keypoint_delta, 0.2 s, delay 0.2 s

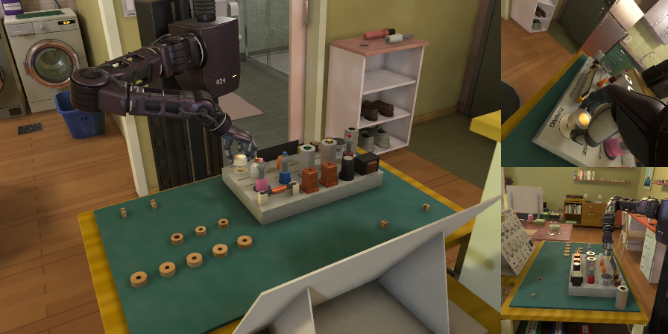R -49 546 1031, 1 100 0, 93 0 37, 32, tips 13 16 104, 20 61 105, 5 61 105, -8 36 48, -18 35 43. Base. Camera 640, -2 49 87, 100 4 0

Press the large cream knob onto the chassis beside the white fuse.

R500508497513501513485500502t500511498i499494499m500494498r500500500l500500501 B500500500
